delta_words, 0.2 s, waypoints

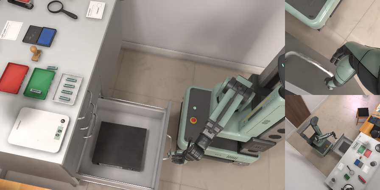R 276 1643 424, -80 57 15, 56 82 -11, 46, tips 15 16 124, 21 77 125, 4 77 125, -13 78 122. Camera 2037, 5 89 45, 100 -6 0

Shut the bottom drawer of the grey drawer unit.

R left 10 down 1 away 1 open 1t500500500i500500500m500500500r500500500
